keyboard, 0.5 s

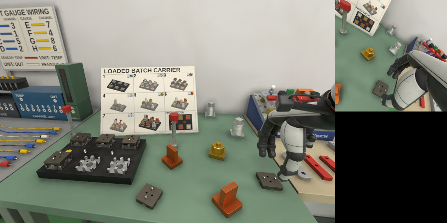R 278 287 326, -1 100 0, 14 0 99, 62, tips 21 25 177, 34 108 178, 9 108 178, -14 58 93, -31 55 85. Base. Camera 1180, 0 40 92, 100 1 0

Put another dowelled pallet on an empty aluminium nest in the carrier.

> d2 f18 s1 x1
